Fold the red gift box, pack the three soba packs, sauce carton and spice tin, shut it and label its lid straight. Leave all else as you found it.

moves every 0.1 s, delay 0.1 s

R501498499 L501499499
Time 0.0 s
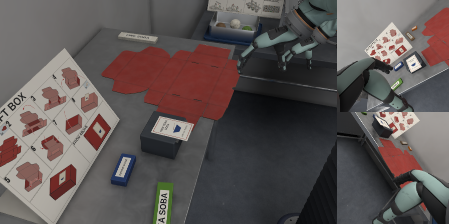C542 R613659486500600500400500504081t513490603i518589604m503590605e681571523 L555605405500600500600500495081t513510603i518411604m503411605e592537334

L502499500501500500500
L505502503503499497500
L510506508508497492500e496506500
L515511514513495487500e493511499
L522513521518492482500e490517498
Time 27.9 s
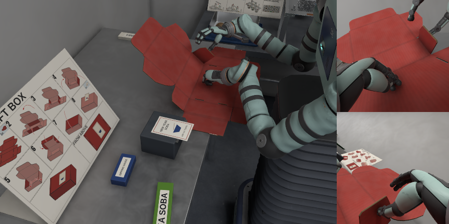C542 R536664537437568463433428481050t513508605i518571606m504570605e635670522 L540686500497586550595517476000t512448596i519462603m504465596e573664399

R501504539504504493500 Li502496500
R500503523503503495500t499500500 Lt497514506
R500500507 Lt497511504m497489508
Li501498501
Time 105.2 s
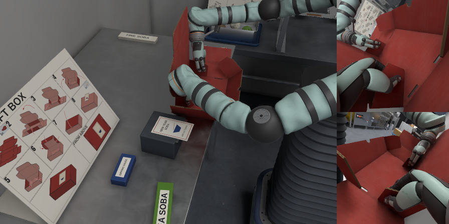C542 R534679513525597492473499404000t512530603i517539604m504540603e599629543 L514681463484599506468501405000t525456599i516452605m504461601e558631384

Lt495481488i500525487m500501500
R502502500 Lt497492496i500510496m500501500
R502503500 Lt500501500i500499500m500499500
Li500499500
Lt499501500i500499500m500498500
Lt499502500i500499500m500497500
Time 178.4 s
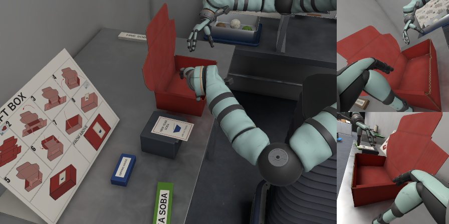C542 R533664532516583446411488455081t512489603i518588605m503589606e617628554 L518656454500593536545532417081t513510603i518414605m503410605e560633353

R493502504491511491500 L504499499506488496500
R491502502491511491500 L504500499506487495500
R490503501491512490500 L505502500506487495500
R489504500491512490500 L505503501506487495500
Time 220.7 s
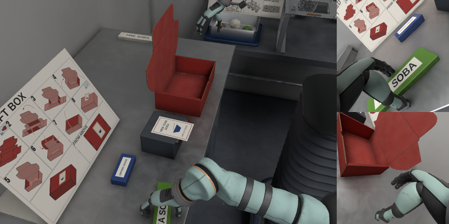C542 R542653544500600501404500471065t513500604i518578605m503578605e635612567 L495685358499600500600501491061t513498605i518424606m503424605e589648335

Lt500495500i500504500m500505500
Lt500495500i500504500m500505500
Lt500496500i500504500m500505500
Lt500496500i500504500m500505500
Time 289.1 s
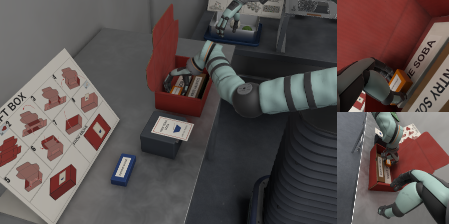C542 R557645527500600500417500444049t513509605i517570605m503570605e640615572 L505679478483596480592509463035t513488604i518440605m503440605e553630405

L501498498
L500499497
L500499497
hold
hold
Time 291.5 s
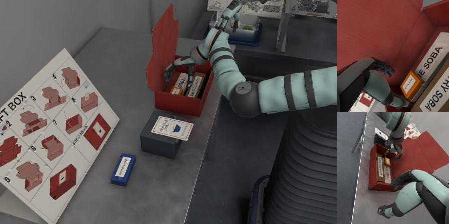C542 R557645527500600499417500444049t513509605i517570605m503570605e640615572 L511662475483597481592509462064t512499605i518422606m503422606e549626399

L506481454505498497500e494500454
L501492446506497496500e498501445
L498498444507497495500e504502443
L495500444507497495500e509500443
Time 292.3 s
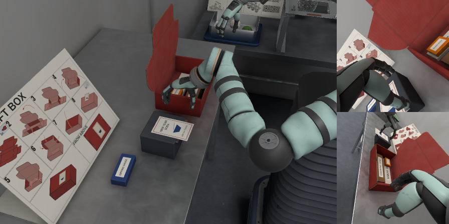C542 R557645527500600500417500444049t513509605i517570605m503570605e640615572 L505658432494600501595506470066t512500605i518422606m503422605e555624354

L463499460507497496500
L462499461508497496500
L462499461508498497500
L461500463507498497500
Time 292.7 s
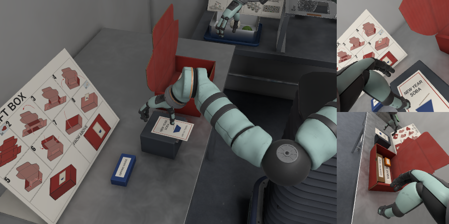C542 R557645527500600500417500444049t513509605i517570605m503570605e640615572 L488659415500599512597503474066t512500605i518422606m503422605e558621346

L461503464507497497500
L462506465506497498500
L465510467505498498500
L474519470504499499500
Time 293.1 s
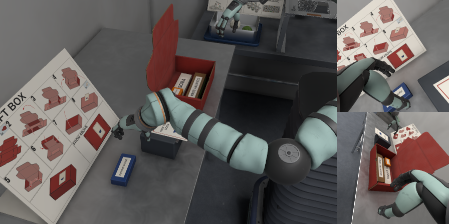C542 R557645527500600500417500444049t513509605i517570605m503570605e640615572 L471662400505597522597500477066t512500605i518422606m503422605e556621349

L483525475502499500500
L492518486
L499506496
L502499500
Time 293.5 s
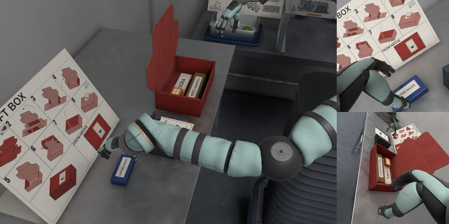C542 R557645526500600500417500444049t513509605i517570605m503570605e640615572 L466669393505597524598500478066t512500605i518422606m503422605e556623352

hold
hold
hold
L501499501
L502499502
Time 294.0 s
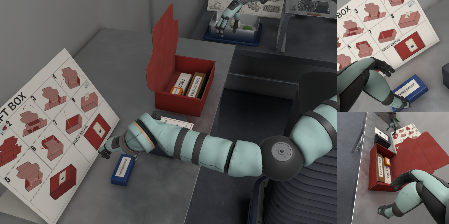C542 R557645527500600500417500444049t513509605i517570605m503570605e640615572 L466669393505597524598500478066t512500605i518422606m503422605e556623352

hold
L501498500
hold
hold
L501511500
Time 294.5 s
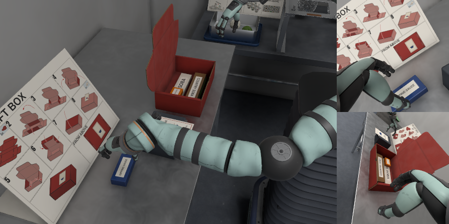C542 R557645527500600500417500444049t513509605i517570605m503570605e640615572 L466669394505597524598500478066t512500605i518422606m503422605e556623352

L500523500500501500500
L500524500
L500520500500501500500
L501517500
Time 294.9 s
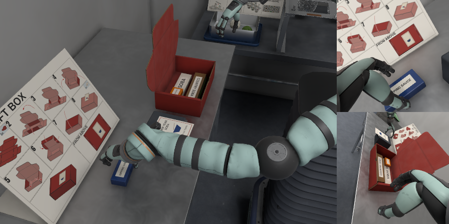C542 R557645527500600500417500444049t513509605i517570605m503570605e640615572 L466680394506597524597500477066t512500605i518422606m503422605e556628356

L502514500
L501508500
hold
hold
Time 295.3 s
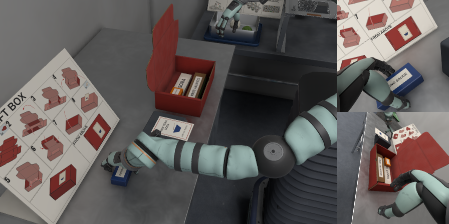C542 R557645527500600500417500444049t513509605i517570605m503570605e640615572 L465684394506597524597500477066t512500605i518422606m503422605e556629358

hold
hold
hold
L502497500
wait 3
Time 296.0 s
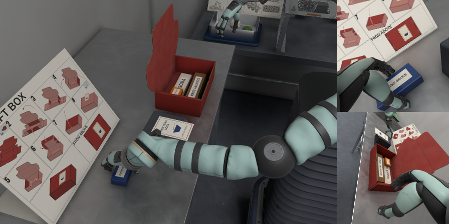C542 R557645527500600500417500444049t513509605i517570605m503570605e640615572 L466684394506597524597500477066t512500605i518422606m503422605e556629358

Lt501496500i500504500m500505500
hold
Lt500496500i500504500m500505500
Lt500496500i500504500m500505500
Lt500496500i500504500m500505500
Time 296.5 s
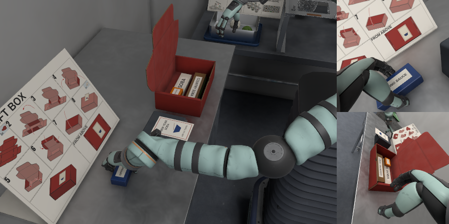C542 R557645527500600500417500444049t513509605i517570605m503570605e640615572 L466684394506597524597500477056t513496605i518427606m503428605e556629358

Lt500496500i500504500m500505500
L501498499t500496500i500504500m500505500
Lt500496500i500505500m500505500
Lt500496500i500505500m500505500
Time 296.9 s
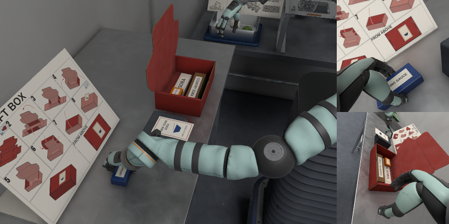C542 R557645527500600500417500444049t513509605i517570605m503570605e640615572 L466684393506597524597500477046t513491605i518432606m503434605e556629358

Lt500496500i500505500m501500500
Lt500501500i500505500m500499500
Lt500498500i500502500m500501500
Lt500489499i499506499m500504499
Lt501481497i499510498m500507499
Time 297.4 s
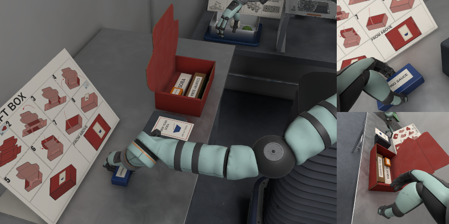C542 R557645527500600500417500444049t513509605i517570605m503570605e640615572 L466684394506597524597500477041t513489605i518436606m504435605e556629358

Lt501480496i499512497
Lt502479496i500514497m500508498
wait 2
L502483500
L502467500
L502456500
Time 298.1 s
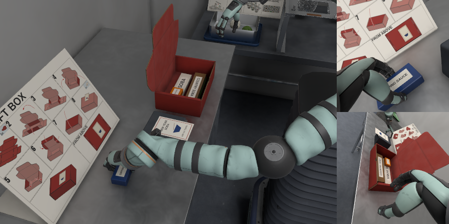C542 R557645527500600500417500444049t513509605i517570605m503570605e640615572 L466679394505597524597500477040t513488605i518436605m503436605e556627355

L503451502
L510456513
L519466526500501500500
L526480536
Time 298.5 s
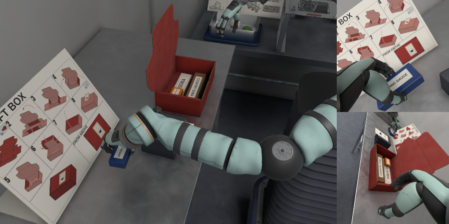C542 R557645527500600500417500444049t513509605i517570605m503570605e640615572 L468661398505597523597501477040t513488605i518436605m503436605e556621350

L531492541
L532498543500501499500
L532498544501502499500
L532498544
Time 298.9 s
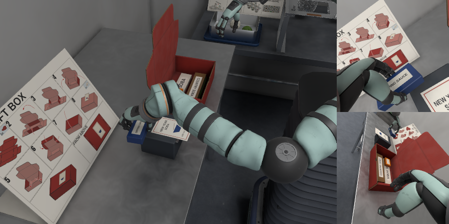C542 R557645527500600500417500444049t513509605i517570605m503570605e640615572 L481658415505597523597500476040t513488605i518436605m503436605e556622350

L532499544
L532499544500501500500
L532498543500502500500
L532498543
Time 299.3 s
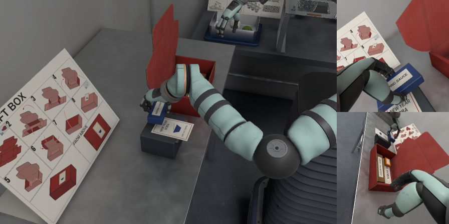C542 R557645527500600500417500444049t513509605i517570605m503570605e640615572 L495659435506597523597501474040t513488605i518436605m503436605e554625357

L531498543e492504526
L530498543500501499500
L530498544500502499500
L525498546
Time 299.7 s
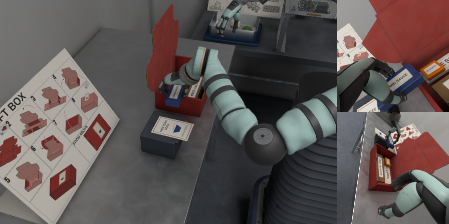C542 R557645527500600500417500444049t513509605i517570605m503570605e640615572 L508658454507597523596500473040t513488605i518436605m503436605e551628369

L518498549
L510498551500501500500
L504498551
L501498551501501501500
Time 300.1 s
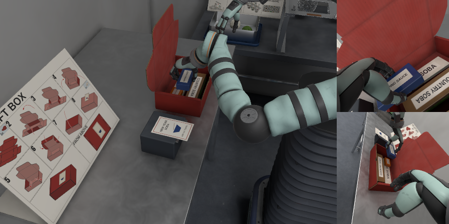C542 R557645527500600500417500444049t513509605i517570605m503570605e640615572 L514659477508597522596499471040t513488605i518436605m503436605e549628390

L500499548501502501500
L500505539
L501510527
L501507513
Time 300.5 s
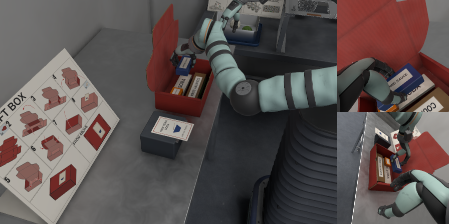C542 R557645527500600500417500444049t513509605i517570605m503570605e640615572 L514661497508597522595499469040t513488605i518436605m503436605e552626408

hold
hold
L500498498
L500501499
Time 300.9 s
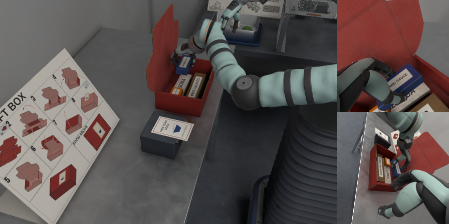C542 R557645527500600500417500444049t513509605i517570605m503570605e640615572 L514662499507597523595500469040t513488605i518436605m503436605e552626409

L499512498502501502500
L497523496504502503500
L498527496504502502500
L500525497
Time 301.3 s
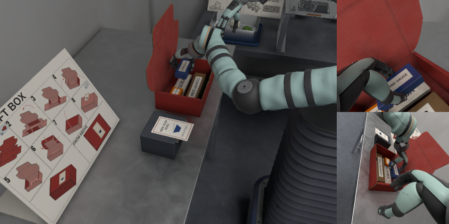C542 R557645527500600499417500444049t513509605i517570605m503570605e640615572 L513670498505596526595504468040t513488605i518436605m503436605e554631407

L501519498e503505502
L501513499
L501505499
L501500498
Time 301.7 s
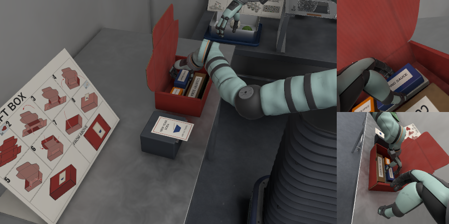C542 R557645527500600500417500444049t513509605i517570605m503570605e640615572 L513678498505596527594504467040t513488605i518436605m503436605e555633407

hold
hold
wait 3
L500498498
hold
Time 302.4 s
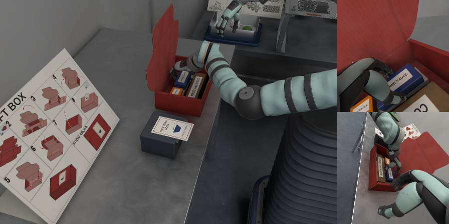C542 R557645527500600500417500444049t513509605i517570605m503570605e640615572 L513678498505596527594504467040t513488605i518436605m503436605e555633407

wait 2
L501498499t500490499i500507499m500504499
Lt501500500i500501500m500501500
Lt500501500i500499500m500499500
Lt500501500i500498500m500498500
Lt500501500i500498500m500497500
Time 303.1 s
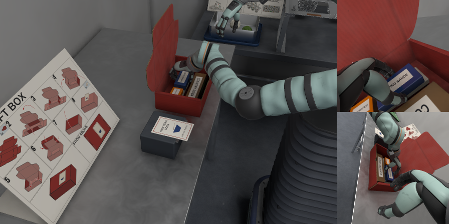C542 R557645527500600500417500444049t513509605i517570605m503570605e640615572 L513678498505596527594504467043t513491605i518435605m503435605e555633407

Lt500502500i500497500m500497500
Lt500503500m500497500
Lt500503500
Lt500503500
hold
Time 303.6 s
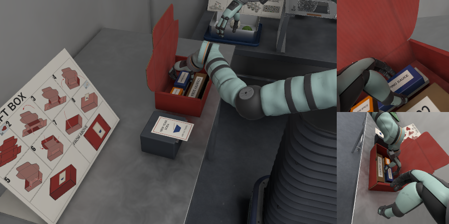C542 R557645527500600500417500444049t513509605i517570605m503570605e640615572 L513678498505596527594504467049t513493605i518432605m503431605e555633407

hold
hold
R494497503495505500500 L502486498t500502499
R486496507489511500500 L504472498
R484495508487513500500 L510464496t500499500i500499500
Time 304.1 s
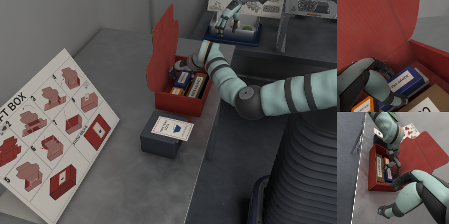C542 R555645528500600494414497449049t513509605i517570605m503570605e640616571 L513674498505596527594504467050t513494604i518432605m503431605e554632406

R484495509487513500500 L515462493t500497500
R484496509487513501500 L513464485502499499500e491492484
R485496508487513501500 L509468476505498499500m500499500
R484496507487513500500 L503477466508497498500
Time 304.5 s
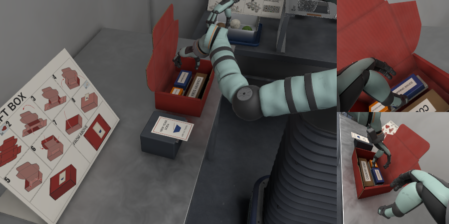C542 R547644532497596474406489469049t513509605i517570605m503570605e639619570 L518659493505595530595505469049t513492604i518431605m503431605e551629398

R484496508487513500500 L497485458510496497500
R484496508487513501500 L495490455511496497500
R485496508487513501500 L495491454511496497500
R485496508487513500500 L496491455511496497500
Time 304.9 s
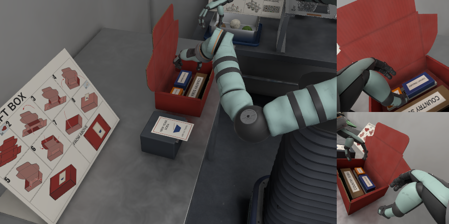C542 R540642535490589456402484490049t513509605i517570605m503570605e637623569 L517653476506590544597506475049t513492604i518431605m503430605e552633377

R485496508487513500500 L496491455511496497500
R485496508487513501500 L495491455511496497500
R485496508487513501500 L494491456511496497500
R485496508487513500500 L488490459512496497500
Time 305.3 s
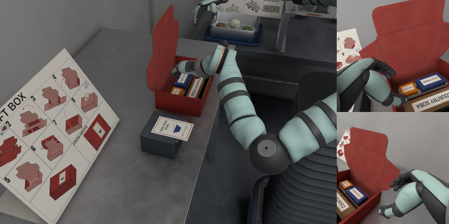C542 R532641539480578441402485513049t513509605i517570605m503570605e635626568 L514649458506581559598506482049t513492604i518431605m503430605e559635357

R485496508488513500500 L481489464513495496500
R485497507488513500500 L471488475513495496500
R485498508487513500500 L464488486513495497500
R485498508487513501500 L460488491513495498500
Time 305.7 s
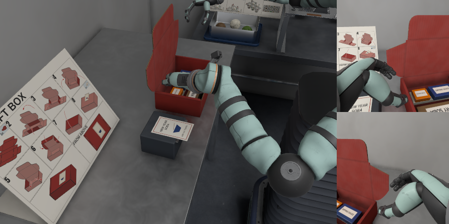C542 R525639542468566432406490534049t513509605i517570605m503570605e633628566 L504644445505568573599503490049t513492604i518431605m503430605e563633349

R484498507487513501500 L460488494512495498500
R483500502488512500500 L465492500511495498500
R483502496490510500500 L471496505510496498500
R490502496494506501500 L483498505506497499500
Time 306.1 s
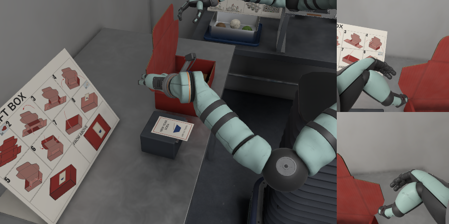C542 R517639544455553427414498552049t513509605i517570605m503570605e629630563 L487640444503553584600500497049t513492604i518431605m503430605e559633354

R497500498 L495499502
R501498499500501500500
hold
hold
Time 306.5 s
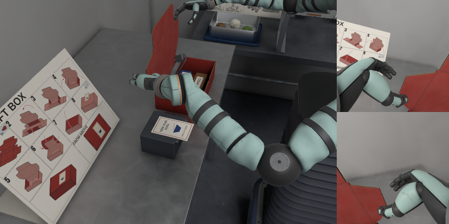C542 R514640543452550427416500555049t513509605i517570605m503570605e628631563 L484640445501551586600500499049t513492604i518431605m503430605e559633355

hold
hold
hold
R501498499 L502499501
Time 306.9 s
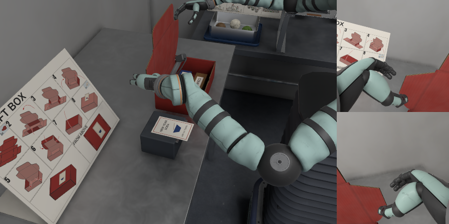C542 R514640543452550428416500555049t513509605i517570605m503570605e628631563 L484640445501551586600500499049t513492604i518431605m503430605e559634356

hold
L501498500
hold
hold
R497502493t500505500i500495500m500495500 L501503506500501500500t500494500i500505500m500505500
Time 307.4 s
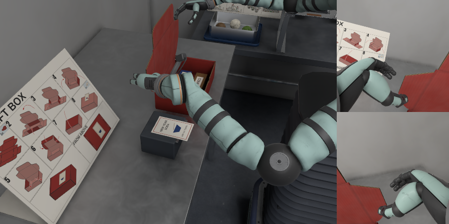C542 R514640543452550428416500555049t513509605i517570605m503570605e628631563 L484640446501551586600500499049t513492604i518431605m503430605e559634356

R493506487 L501507513
R491508486500501500500i500495500m500495500 L500508515501501500500i500505500m500505500
R492508486t500504500i500495500m500495500 L500508515t500496500i500505500m500505500
R492508486t500504500i500495500m500494500 L500508515t500496500i500505500m500505500
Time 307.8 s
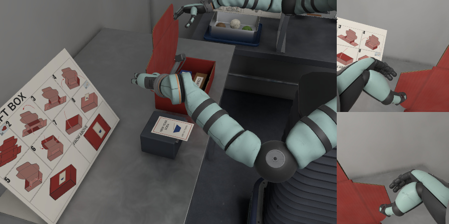C542 R511643538452550428417500556039t513513605i517565605m503565606e625634560 L484643451503550587600500497038t513486604i518436605m503435605e558636361

R493507487t500504500i500495500m500494500 L501507514t500496500i500505500m500505500
R496504491t500504500i500495500m500494500 L501503509t499497500i500505500m500505500
Rt500504500i500495500m500494500 L501500503t499496500i500505500m500505500
Rt500505500i500495500m500494500 Li500505500m500505500
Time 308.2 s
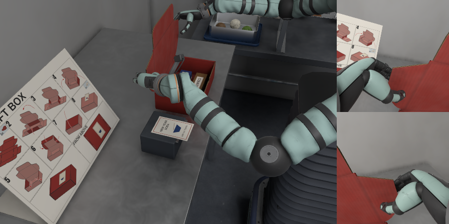C542 R508647534452550428417500556028t513518605i517559605m503558606e622635557 L484646456503550587600500497028t513482604i518442605m503442605e557637365

Rt500505500i500495500m500494500 Lt500496500i500506500m500505500
Rt500505500i500495500m500494500 Lt500496500i500506500m500505500
Rt500505500i500495500m500494500 Lt500496500i500506500m500505500
Rt500505500i500495500m500494500 Lt500496500i500506500m500505500
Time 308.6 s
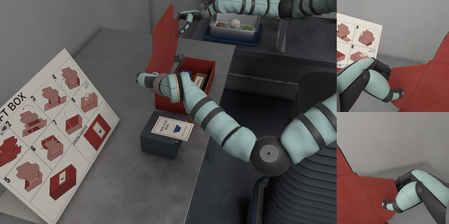C542 R508646534452550428417500556015t513523605i517553605m504550606e622635557 L484646456503550587600500497017t513478604i518449606m503448605e558637365

Rt499505500i500495500m500494500 Lt500496500i500506500m500505500
Rt499505500i500495500m500494500 Lt500496500i500506500m500505500
Rt500506500i500494500m500496499 Lt500496500m500505500
Rt500506500i500494500m500498499 Lt500496500i499503499m500505500
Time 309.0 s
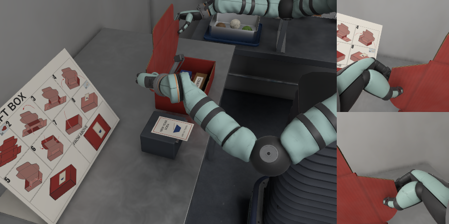C542 R508646534452550428417500556004t512529605i517547606m503544606e622635558 L484646456503550587600500497006t513473604i518456606m503454605e558637365

Rt501507498i500496498m500496498 Lt500496500
Rt501513494i500493496m500493496 Lt500495500m500501500
Rt502519491i499491494m501491495 Lt500496499i500503499m500502499
Rt502518492 Lt501490496i499508497m500505497
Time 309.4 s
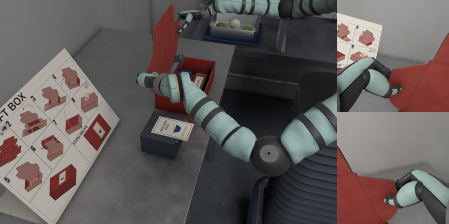C542 R508646534452550428417500556000t512531604i518542604m503544606e622636557 L484646456503550587600500497001t513470605i517457605m503456606e558637365

R503498499500503500500t502518493i499491496m501491496 L503499500500498500500t502484493i499513495m501507496
R505498498500509500500 L506499500500492500500t502483493i499513494m501507496
R507498496500514500500 L508498499500487500500t502483493m501507496
R507498495500516500500 L509499499500484500500
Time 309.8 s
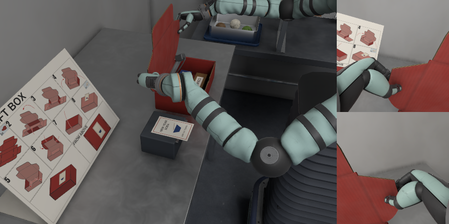C542 R509646533446550433422500563000t512532604i517542604m503544606e624639556 L485646456496550587600500505000t513469604i516459605m504457605e560642366

R507499495500516500500 L508498500500483501500
R507499495500516500500t504518493m501490494 L508498501500483501500e513520519
R506499495500516500500 L508498501500484500500
R506498494500516500500 L509498501500484500500
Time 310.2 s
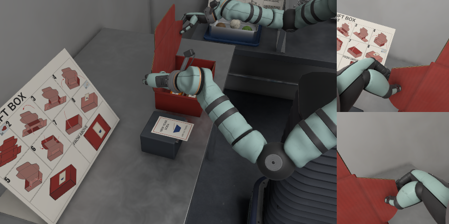C542 R511646533431550448440500580000t512532604i517542604m504544606e626649548 L487646455475550583596500529000t512469604i516459605m504457605e566651373

R507498492500516500500 L510498501501483500500
R508498490500516500500 L512498502500483500500
R508499487500516500500t504517493i500491496m500488493 L514498504500483501500
R509499483500514500500 L517498508500485501500e514510528
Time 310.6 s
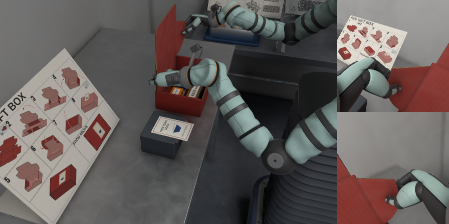C542 R514646531421550466460500592000t511533604i517543604m505545607e624658535 L490646455456550574586500551000t512469604i516459605m504456605e573658384

R508498478500511500500 L518498511500488500500e508505521
R505498476500506501500 L518498514501493500500e503501515
R503499476499502502500 L517499516502497501500e504502511
R504501476499500503500 L516501516502499502500
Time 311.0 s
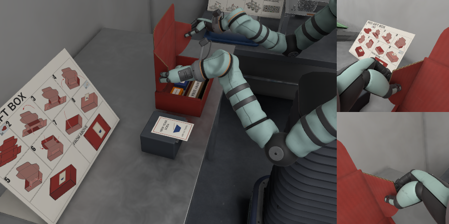C542 R517646523416549477474500597000t513532604i518543605m506543605e623662525 L497646460445549568577500563000t513469604i516458605m504459604e576660391

R506504478499499504500 L517504514504501503500m500505498
R509509479498497507500 L519508510506502505500
R510513481497496509500m497489496 L519513507507503505500
R510516485496495509500 L517516504508504505500
